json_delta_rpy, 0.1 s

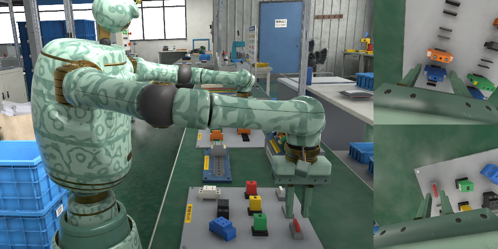R 632 -419 57, -1 0 -100, -100 1 1, 21. L 599 385 35, 0 0 -100, -100 1 0, 70. Base. Camera 445 -1066 427, -7 96 -26, 100 7 -3

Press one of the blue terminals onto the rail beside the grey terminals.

{"left": {"position": {"x": 0.1, "y": -0.5, "z": -4.3}}}
